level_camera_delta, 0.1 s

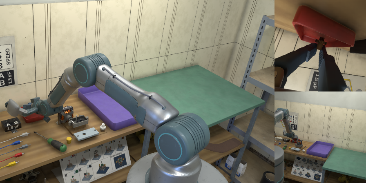R -445 887 1319, -64 48 60, -68 0 -73, 10. Camera 930, 6 48 87, 99 -12 0

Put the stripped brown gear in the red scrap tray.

R500506500500500500490
